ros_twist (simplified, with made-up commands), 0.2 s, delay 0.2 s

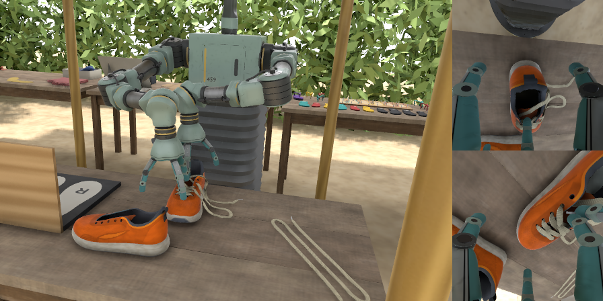R 552 -39 89, 1 10 -100, -26 96 9, 142, tips 0 -82 146, 69 40 147, -71 41 147. L 378 -26 89, 0 10 -100, -57 81 8, 142, tips 0 82 146, 71 -41 147, -69 -41 147. Base. Camera 1478 314 535, -93 -19 -32, -22 97 5

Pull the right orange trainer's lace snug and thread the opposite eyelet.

right_twist: {linear: {x: -0.008, y: -0.019, z: 0.069}, angular: {x: 0.00, y: 0.00, z: 0.00}}
right_gripper: {position: 0.142}
right_thumb: {thumb_x: 0.000, thumb_y: 0.000, thumb_z: 0.000}
right_index: {index_x: 0.000, index_y: 0.000, index_z: 0.000}
right_middle: {middle_x: 0.000, middle_y: 0.000, middle_z: 0.000}
left_twist: {linear: {x: -0.004, y: -0.017, z: 0.065}, angular: {x: 0.00, y: 0.00, z: 0.00}}
left_gripper: {position: 0.142}
left_thumb: {thumb_x: 0.000, thumb_y: 0.000, thumb_z: 0.000}
left_index: {index_x: 0.000, index_y: 0.000, index_z: 0.000}
left_middle: {middle_x: -0.006, middle_y: -0.001, middle_z: 0.000}
cmd_vel: {linear: {x: 0.000, y: 0.000}, angular: {z: 0.00}}
